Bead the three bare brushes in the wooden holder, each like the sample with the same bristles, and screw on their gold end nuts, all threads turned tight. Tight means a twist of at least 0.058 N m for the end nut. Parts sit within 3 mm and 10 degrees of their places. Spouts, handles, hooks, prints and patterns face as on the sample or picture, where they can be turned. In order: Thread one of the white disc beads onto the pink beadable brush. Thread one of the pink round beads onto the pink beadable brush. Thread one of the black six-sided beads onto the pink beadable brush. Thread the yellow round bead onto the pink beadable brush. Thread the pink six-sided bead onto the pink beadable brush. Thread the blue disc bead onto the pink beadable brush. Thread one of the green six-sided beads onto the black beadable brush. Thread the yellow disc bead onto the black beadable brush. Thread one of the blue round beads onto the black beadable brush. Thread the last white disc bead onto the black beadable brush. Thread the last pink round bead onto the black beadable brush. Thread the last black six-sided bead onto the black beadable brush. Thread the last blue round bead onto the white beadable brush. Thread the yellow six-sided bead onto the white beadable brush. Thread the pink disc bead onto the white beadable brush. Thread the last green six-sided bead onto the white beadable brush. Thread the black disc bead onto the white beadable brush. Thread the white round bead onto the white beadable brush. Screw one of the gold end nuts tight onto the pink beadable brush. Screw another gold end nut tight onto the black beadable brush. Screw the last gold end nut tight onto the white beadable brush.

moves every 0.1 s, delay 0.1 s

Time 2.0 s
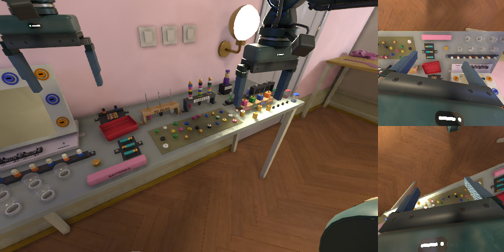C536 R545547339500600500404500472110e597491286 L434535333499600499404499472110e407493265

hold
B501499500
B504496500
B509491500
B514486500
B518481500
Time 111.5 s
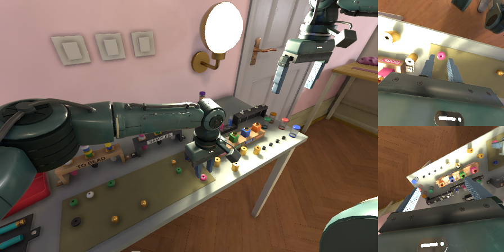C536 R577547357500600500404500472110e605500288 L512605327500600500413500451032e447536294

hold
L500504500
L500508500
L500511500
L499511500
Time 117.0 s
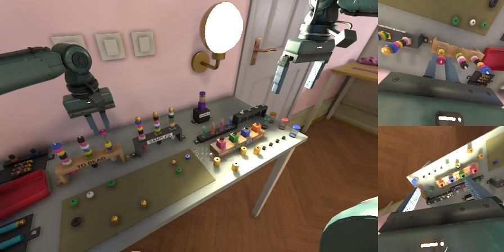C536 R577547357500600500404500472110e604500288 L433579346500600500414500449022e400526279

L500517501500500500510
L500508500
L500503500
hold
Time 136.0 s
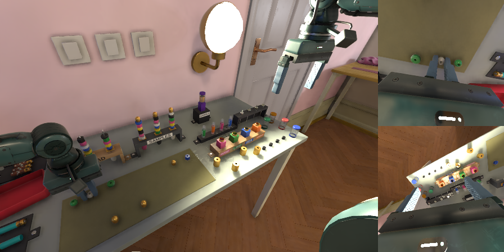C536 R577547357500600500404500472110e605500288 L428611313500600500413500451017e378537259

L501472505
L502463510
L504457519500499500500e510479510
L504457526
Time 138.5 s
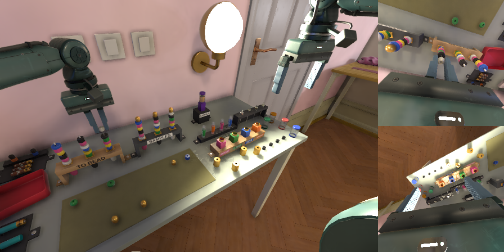C536 R577546357500600500404500472110e605500288 L433576346500600500414500449017e400524279

L499508500
hold
L500500500
hold
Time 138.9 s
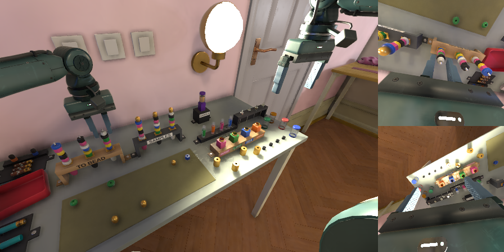C536 R577546357500600500404500472110e605500288 L433580346500600500414500449028e400526279

hold
L504499494
L509499486
L515500473e487493488
L520503464
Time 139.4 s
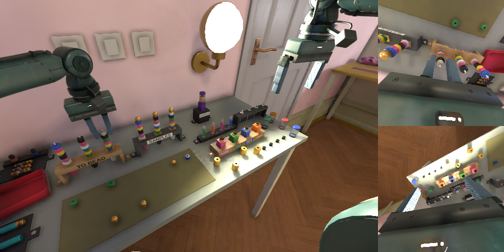C536 R577547357500600500404500472110e605500288 L435579344500600500414500449028e399525278

L519513458500501500500
L516523457
L514529457
L514530457500501500500e487507489
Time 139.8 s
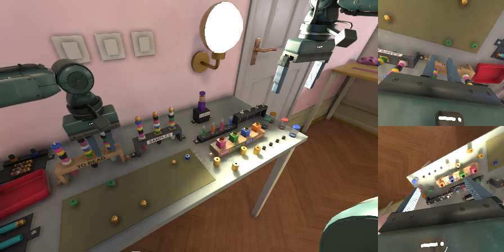C536 R577546357500600500404500472110e604500288 L442584327500600500414500450028e391525272

L514530458
L514530457
L514528459499501500500
L512524462
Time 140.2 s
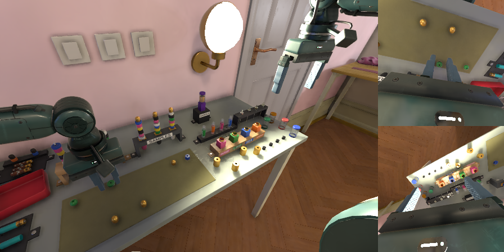C536 R577546357500600500404500472110e604500288 L448597309500600501413500450028e386529268

L509518471
L506511480
L503505490
hold
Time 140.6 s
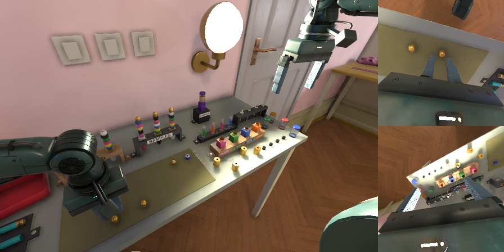C536 R577546357500600500404500472110e605500288 L452605296500600500413500451028e385533267

hold
hold
hold
L501506500e500498501
L501511500e502502503
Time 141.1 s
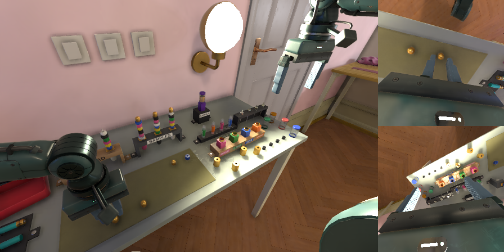C536 R577546357500600500404500472110e605500288 L452605295500600500413500451028e385532267

L500513500
L500513500
L500508500
L500503500
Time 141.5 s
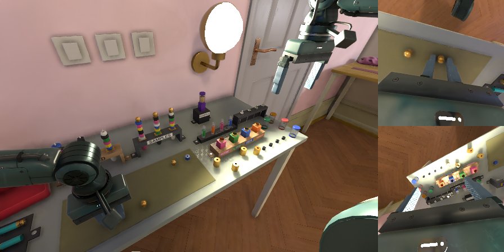C536 R577547357500600500404500472110e605500288 L452610295500600500413500451028e385535268

hold
L500500500501500500473
hold
hold
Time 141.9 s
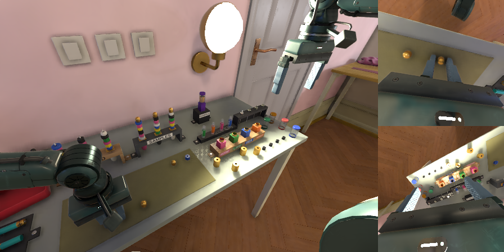C536 R577547357500600500404500472110e605500288 L452611295500600500413500451023e385535268

hold
hold
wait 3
L499491500
L499482501500499500500
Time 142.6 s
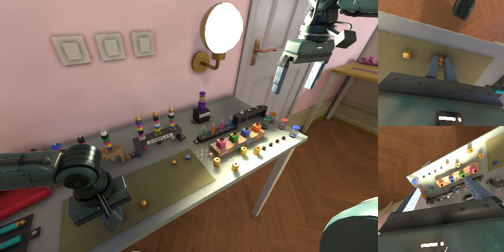C536 R577547357500600500404500472110e605500288 L452611295500600500413500451015e385535268

L495473503499493500500
L490470507499486500500
L484472512500482500500
L480475516500481499500
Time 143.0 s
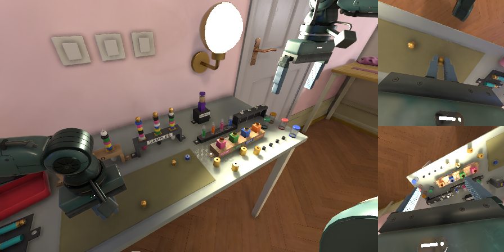C536 R577547357500600500404500472110e605500288 L449600298500600500420500440015e383530264

L477478518500480499500e493489487
L476479518500480500500
L477480517500480501500
L477479518500480500500
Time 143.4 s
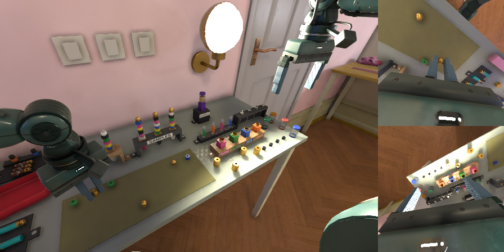C536 R577547357500600500404500472110e605500288 L441592304500600500437500422015e381526261

L476479518500480500500
L476480518500481500500
L477480518500481500500
L477480518500480500500
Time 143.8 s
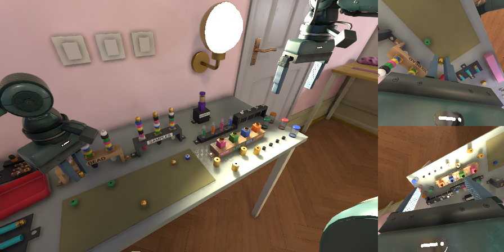C536 R577547357500600500404500472110e605500288 L431583312500600500462500408015e379524258

L477479518500480500500
L477479518500480500500e503491500
L477480518500480500500e504490501
L476482519500480500500e504493502
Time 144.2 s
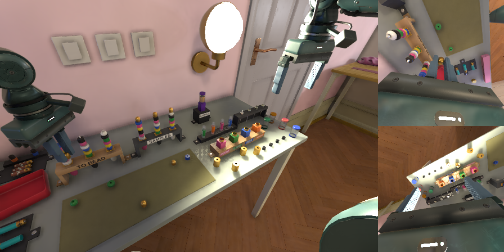C536 R577547357500600500404500472110e605500288 L422574320500600500490500401015e380521257

L475486519500481500500e505494504
L474489519500481501500
L477493517500484501500
L483497514500485500500
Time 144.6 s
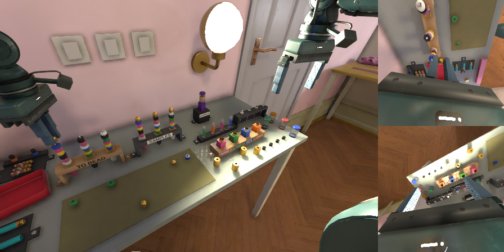C536 R577547357500600500404500472110e605500288 L412568328500600500518500402015e382518259

L490500508500476500500
L496500503501464500500
L500500500501458500500
L501500500500460500500e502494499
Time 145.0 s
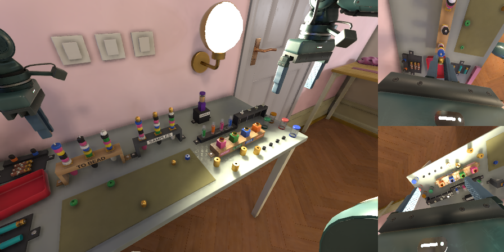C536 R577547357500600500404500472110e605500288 L407567332500600500551500414015e383518261

L500500500499474500500
hold
L500500500500498500500
hold
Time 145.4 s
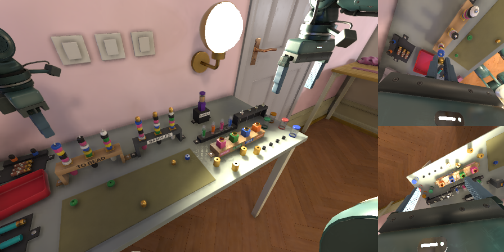C536 R577546357500600500404500472110e604500288 L407567332500600500580500440015e384516260

hold
L501506500
L501512501
L501515501
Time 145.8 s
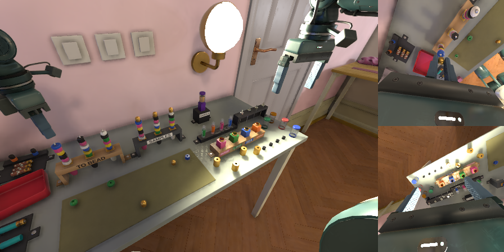C536 R577546357500600500404500472110e604500288 L407569332500600500580500440015e384517261

L500514501
L500511500
L500507500
L500505500
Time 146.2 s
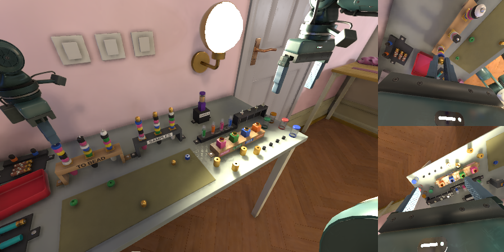C536 R577546357500600500404500472110e605500288 L407574332500600500580500440015e383519261

L500504500500504500500
L500503500500523500500
L500503500500544500500e499503500
L500503500500556500500
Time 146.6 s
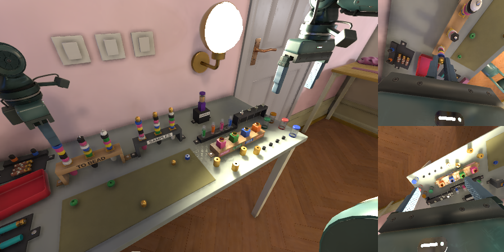C536 R577546357500600500404500472110e604500288 L407575332500600500566500425015e383520261

L500503500500559500500
L500503500500560501500
L500503500501560501500e498504499
L500503499501559500500
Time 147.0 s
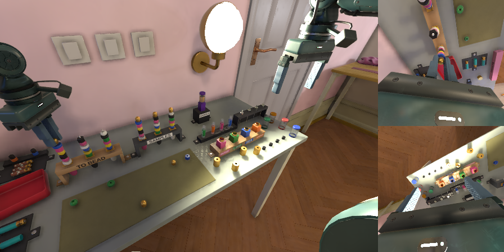C536 R577546357500600500404500472110e604500288 L407575332500600500479500402016e382523261

L499503500500559500500
L499503500500560500500e499505501
L500503500500559501500
L500503500500559501500
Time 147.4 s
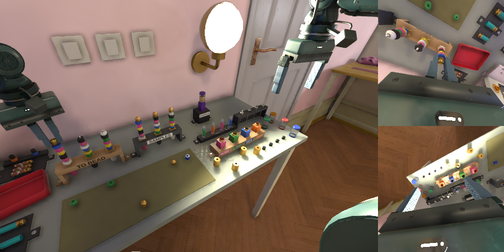C536 R577546357500600500404500472110e604500288 L407575332500600500419500441015e382524261

L500503500500559500500e499504500
L499503500500560500500
L499503500500559500500
L499503500500560501500e499504500
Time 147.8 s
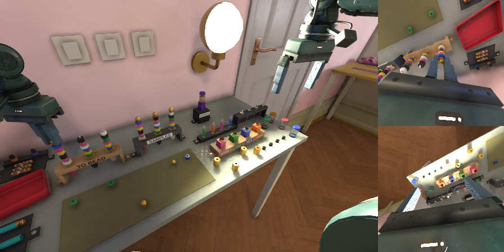C536 R577546357500600500404500472110e604500288 L407575331500600500405500531015e381526261

L499503500500559501500
L499503500500559501500
L499503501500559500500e500503501
L499503501500559500500
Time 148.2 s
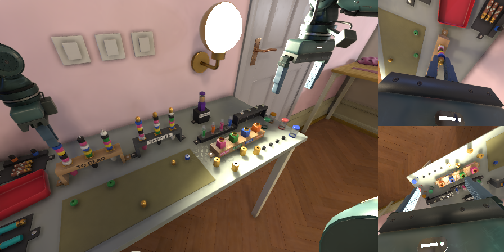C536 R577547357500600500404500472110e604500288 L407575332500600500450500587015e381527261

L500502501500559501500
L500502501500560501500
L500502501501559501500e500501501
L500503501501559500500
